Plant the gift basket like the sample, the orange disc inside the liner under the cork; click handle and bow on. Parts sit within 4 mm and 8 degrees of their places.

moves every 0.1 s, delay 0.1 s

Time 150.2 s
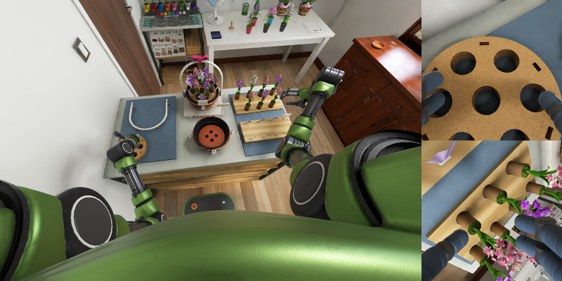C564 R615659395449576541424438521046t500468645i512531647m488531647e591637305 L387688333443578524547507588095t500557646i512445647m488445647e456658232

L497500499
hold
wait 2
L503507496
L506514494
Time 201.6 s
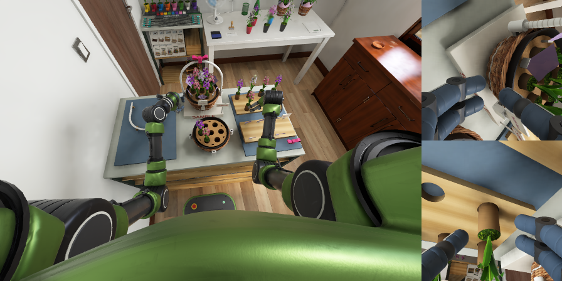C564 R576678400469588536424500435046t500468646i512531646m488531647e567652286 L466657383518579558542440568013t500516645i512486646m488485646e452656259

R500499501
hold
hold
R495504504
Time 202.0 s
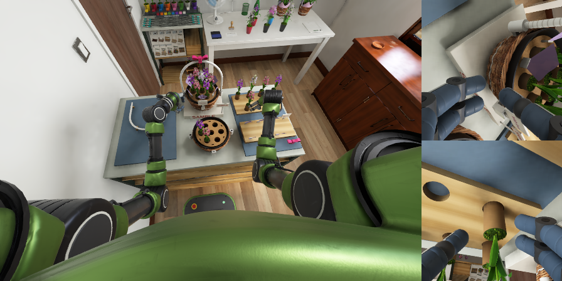C564 R576678401470588536423500436046t500468646i512531646m488531647e567652287 L466657383518579558542440568013t500516645i512486646m488485646e452656259

R491509510
R487513514
R486514515
R488514512
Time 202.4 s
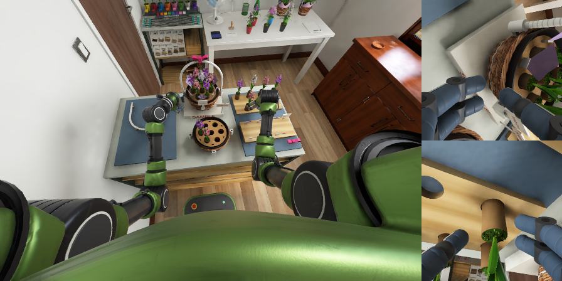C564 R572682405470589536423500436046t500468646i512531646m488531647e566651290 L466657383518579558542440568013t500516645i512486646m488485646e452656259

R491512509
R495508504
hold
hold
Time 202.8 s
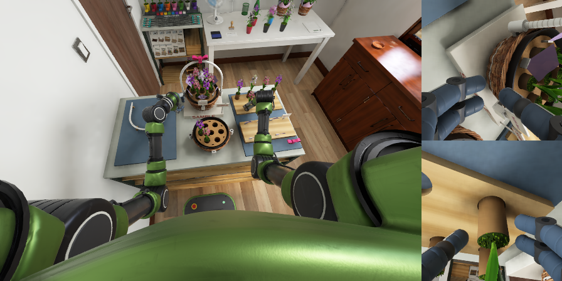C564 R570686408470588536423500436046t500468646i512531646m488531647e565650291 L466657383518579558542440568013t500516645i512486646m488485646e452656259

hold
Rt500504500i500496500m500495500
Rt500505500i500495500
Rt500505500m500494500
Rt500505500i500495500m500494500
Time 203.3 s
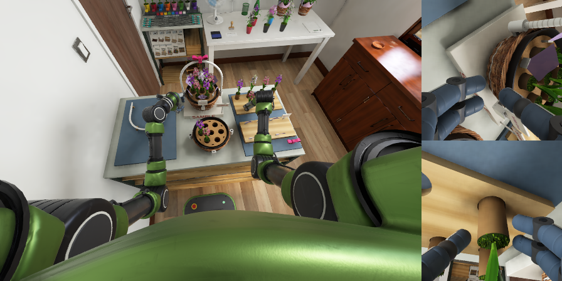C564 R570686408470588536423500436037t500472646i512527646m488527647e565650291 L466657383518579558542440568013t500516645i512486646m488485646e452656259

Rt500505500i500496500m500494500
Rt500505500i500496500m500494500
Rt500505500i500496500m500494500
Rt500501500i500496500m500499500
